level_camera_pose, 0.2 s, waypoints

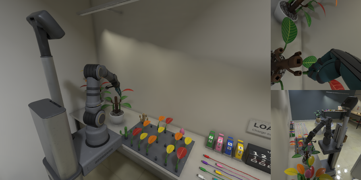R -151 433 1097, 29 96 2, -6 0 100, 1, tips 14 30 104, 20 41 105, 5 47 105. Base. Camera 715, -1 34 94, 100 2 0
R462608524529596502494500600001t500500500i500500500m500500500 B500500500

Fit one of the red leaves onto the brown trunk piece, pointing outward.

R462608524529596506481500598000t499506498i500502500m500496498
